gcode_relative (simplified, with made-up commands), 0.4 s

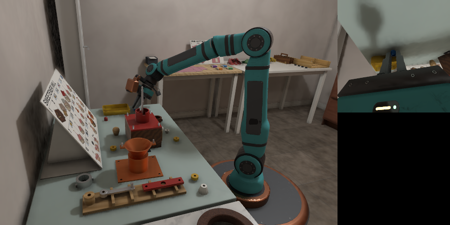R 507 -464 23, 59 10 -80, -17 99 0, 14. Base. Camera 957 650 506, -47 -79 -39, -87 50 4

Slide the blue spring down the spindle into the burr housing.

G91 G1 X3.1 Y37.3 Z41.6 A0.0 B0.0 C0.0 S6.1
